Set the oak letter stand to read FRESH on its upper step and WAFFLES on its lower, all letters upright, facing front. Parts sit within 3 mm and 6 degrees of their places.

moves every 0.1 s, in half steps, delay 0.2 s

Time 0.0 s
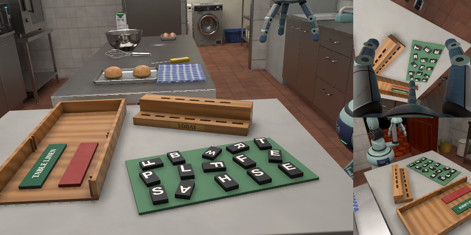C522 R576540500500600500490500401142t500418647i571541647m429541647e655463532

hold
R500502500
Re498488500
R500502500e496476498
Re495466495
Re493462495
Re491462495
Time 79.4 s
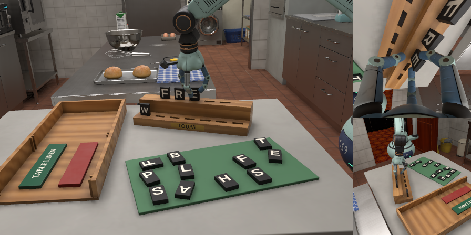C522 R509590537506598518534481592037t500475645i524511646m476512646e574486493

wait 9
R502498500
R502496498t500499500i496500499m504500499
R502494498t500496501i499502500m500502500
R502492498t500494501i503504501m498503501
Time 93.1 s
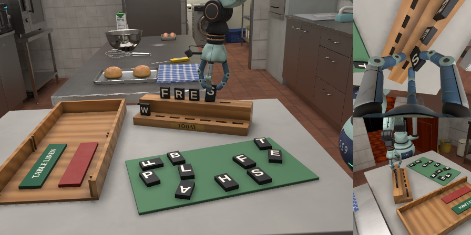C522 R525587535493600501532501595037t500476645i525512646m476512646e588473495

R487512488520500486500
R491510491511500489500
R497510494505500495500
R498506498502500498500
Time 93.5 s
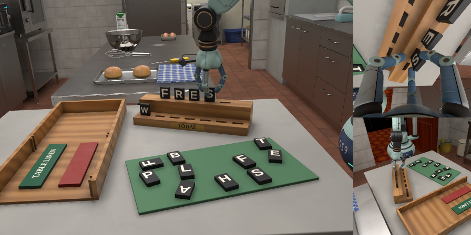C522 R523590532504599515532484594037t500476645i525512646m476512646e583476491

hold
R500500500
hold
hold
hold
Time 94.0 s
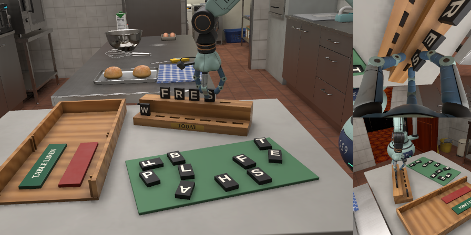C522 R523590532505599516532483593037t500476645i525512646m476512646e582476491

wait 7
R500498500
R502496500t500499500i496500499m503500499
R502494500t500496501i499501500m500502500
R502492498t500493501i502503500m497504500
Rt500494501i503503500m497504500
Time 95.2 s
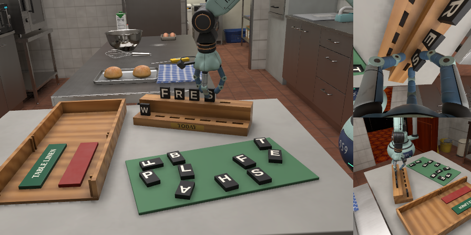C522 R523590532505599516532483593037t500475645i525512646m476512646e582476491

Ri502503501m497503501
Rm498501501
Ri500501500
hold
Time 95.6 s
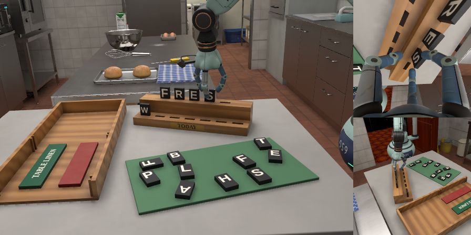C522 R523589532505599516532483593047t500469646i528516647m473516646e583476490

hold
R500494500m501500500
R500488500
R500480500
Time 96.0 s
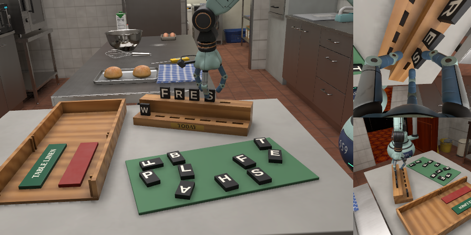C522 R523589532505599516531483593048t500469646i527516646m472516647e583475490

R500474496
R500468472496496500500
R499472441490490497500
R499488411485486494500
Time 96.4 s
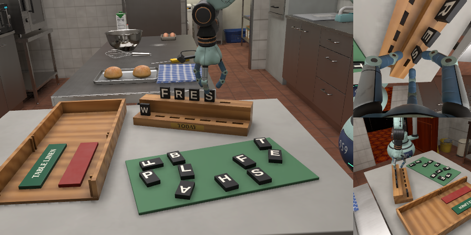C522 R523583530504599515530484594047t500469646i527516646m473516647e585473488

R500508389481482494500
R499522383479478493500
R499526379474476495500
R499530377470474494500
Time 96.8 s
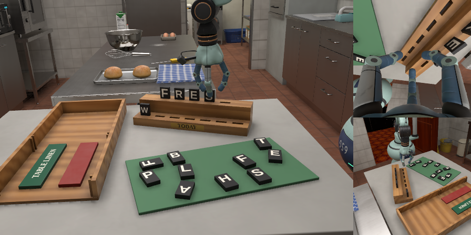C522 R523584507508600504517495598047t500469646i527516646m473516647e585471482

R499530381470472496500
R499530381470472498500
R499530381468472498500
R499530379468474500500
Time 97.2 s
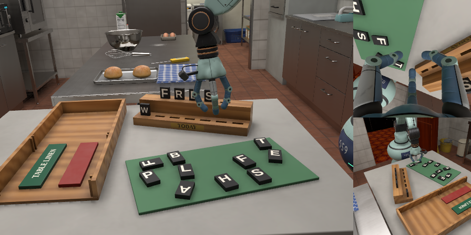C522 R523590481512598485497515599047t500469646i527516646m473516647e581473476

R499530381468476502500
R501530383469476502500
R500534385473478503500
R499534395477482503500
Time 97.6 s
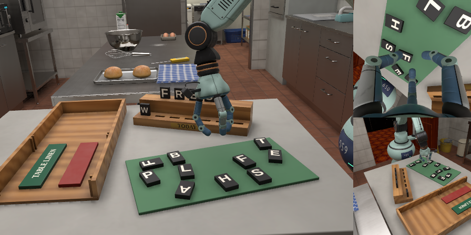C522 R523596455516593467478536591047t500469646i527516646m473516647e576478470

R499534413481488504500
R497534441486492502500
R498532466490494503500
R500522484
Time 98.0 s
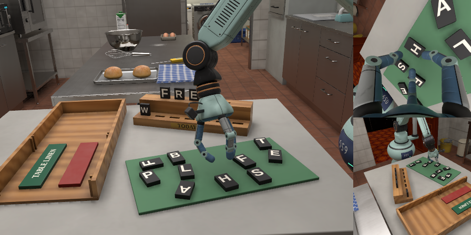C522 R523603435519588457468547582047t500469646i527516646m473516647e570484463

R500510496
R500504500
hold
hold
